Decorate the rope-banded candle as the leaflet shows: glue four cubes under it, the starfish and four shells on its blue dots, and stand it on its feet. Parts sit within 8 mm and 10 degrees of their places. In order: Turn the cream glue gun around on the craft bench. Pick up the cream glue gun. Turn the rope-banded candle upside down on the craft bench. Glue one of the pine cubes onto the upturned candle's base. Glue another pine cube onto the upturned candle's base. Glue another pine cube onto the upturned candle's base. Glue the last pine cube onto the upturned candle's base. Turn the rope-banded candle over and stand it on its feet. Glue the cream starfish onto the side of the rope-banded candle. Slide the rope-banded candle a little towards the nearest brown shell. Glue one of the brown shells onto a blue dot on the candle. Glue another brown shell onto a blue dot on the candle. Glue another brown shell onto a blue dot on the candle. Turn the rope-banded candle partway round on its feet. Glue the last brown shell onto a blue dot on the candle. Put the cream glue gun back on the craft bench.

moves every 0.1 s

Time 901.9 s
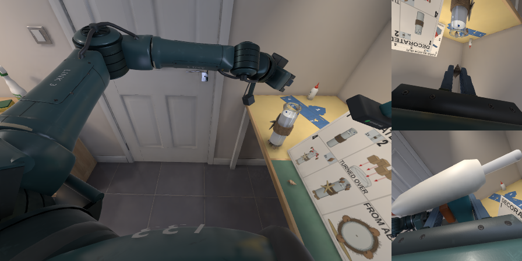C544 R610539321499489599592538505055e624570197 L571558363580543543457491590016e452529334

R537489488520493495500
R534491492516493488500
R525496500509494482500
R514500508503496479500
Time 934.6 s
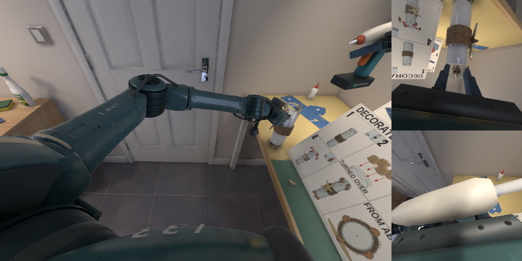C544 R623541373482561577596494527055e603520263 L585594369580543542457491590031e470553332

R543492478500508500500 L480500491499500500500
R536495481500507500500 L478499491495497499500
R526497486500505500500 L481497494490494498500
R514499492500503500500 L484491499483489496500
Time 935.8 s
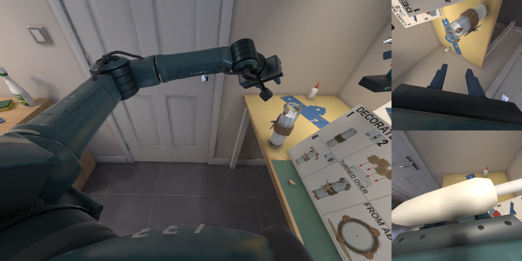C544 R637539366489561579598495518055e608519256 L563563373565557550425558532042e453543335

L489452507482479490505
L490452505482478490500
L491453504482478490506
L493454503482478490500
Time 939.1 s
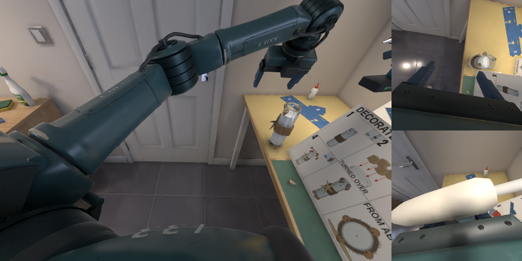C544 R637539366489561579598495518055e608519256 L561563365505591542599500487095e488533325

B501501499
B508504490
B521511474
B535518456
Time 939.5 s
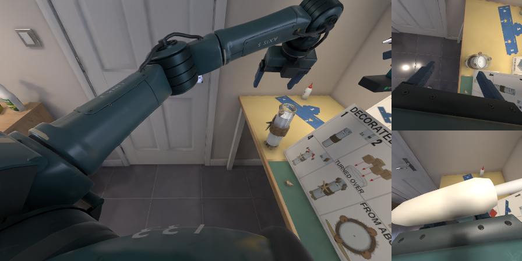C544 R637539366489560579598494518055e608520257 L561563366506590542599500487095e486533323

B545523445
L500501502 B548524443
B543522448
B532517460
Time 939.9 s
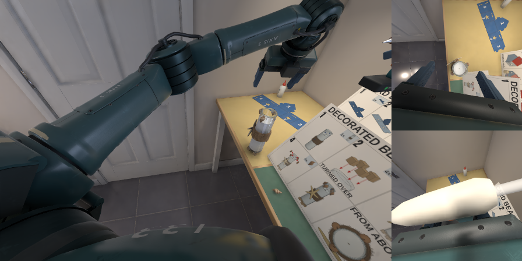C544 R637540365489561579598495518055e608519256 L561563365505591542599500487095e486533322

B517509478
R499497497
hold
hold
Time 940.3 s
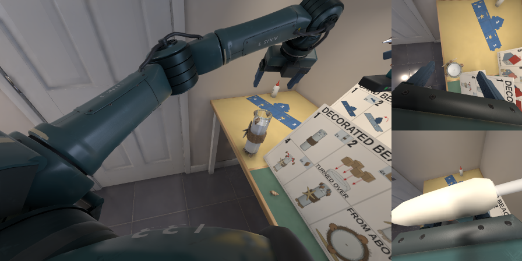C544 R637539366489561579598495518055e608520257 L561563365505591542599500487095e488533325

hold
hold
hold
hold
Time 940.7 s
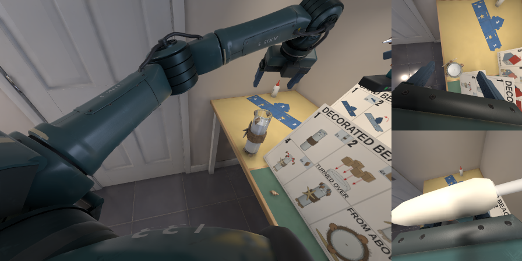C544 R637539366489561579598495518055e608520257 L561563365505591542599500487095e488533325

L499513499
L499527499500499500500
L499538500
L500539500500499500500
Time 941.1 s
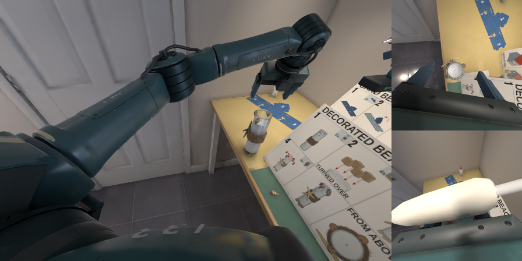C544 R637540366489561579598495518055e608520257 L561575365505591542599500488095e486538326

L499533499
L499524499
L500513500
hold
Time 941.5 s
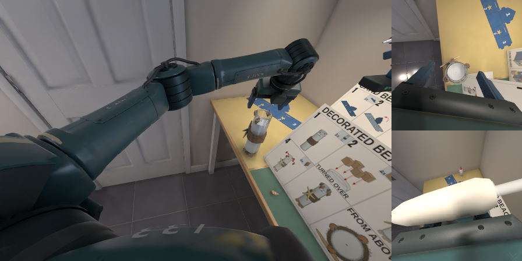C544 R637539366489561579598495518055e608519257 L561584365505591542599500489095e485544326

hold
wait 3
L499498499
hold
hold
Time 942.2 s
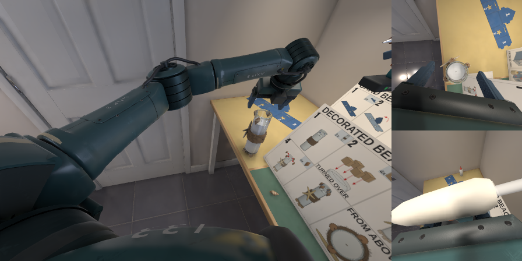C544 R637539366489561579598495518055e608519257 L561583365505591542599500489095e485544327

hold
L501510501501500500495
L503520503501500500490
L504526503
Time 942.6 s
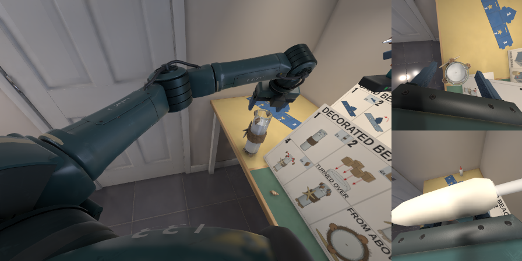C544 R637539366489561579598495518055e608520257 L561587366505590543599500489085e486546326

L503527502500500500497
L501524501
L500520500
L500511500
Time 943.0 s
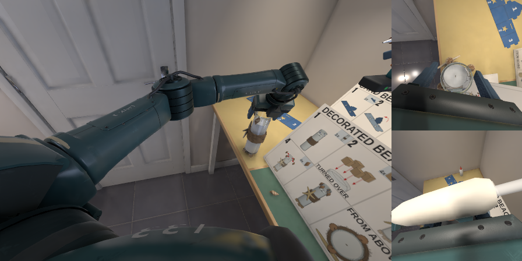C544 R637539366489561579598495518055e608519257 L562597366505590543599500489082e486551325

hold
L500500500
L500500500500500500471
hold
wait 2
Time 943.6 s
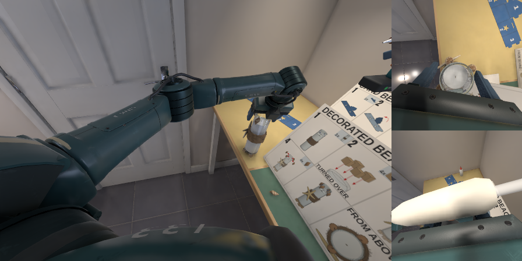C544 R637539366489561579598495518055e608519257 L562599366505590542599500489082e487551325

hold
hold
hold
hold
